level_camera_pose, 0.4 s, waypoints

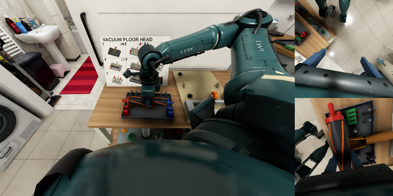R 4 351 293, -1 100 1, 5 -1 100, 38. L -357 139 83, 0 100 0, -82 0 -57, 110. Base. Head -34 49. Camera 1301, 0 75 66, 100 0 0
R501588323499600501505499600038 L411535271500600500418500443110 B500500500 E500500

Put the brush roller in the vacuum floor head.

R501593323502600501505499600028
